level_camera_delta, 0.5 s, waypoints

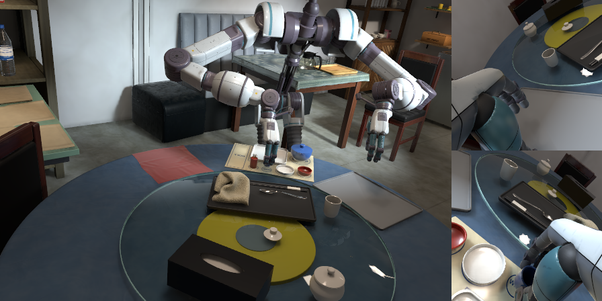R 255 737 1497, 0 100 1, -4 1 -100, 30, tips 21 30 153, 31 80 155, 6 81 154. L 634 619 1396, 0 100 -1, 19 1 98, 80, tips 22 -8 153, 30 -108 155, 6 -109 155. Base. Camera 794, 4 43 90, 100 -9 0

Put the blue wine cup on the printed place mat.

R501509500500500500485t502513497i499490497m500497499 L500500500500500500501t500500500i500499500m500500500 B500500500
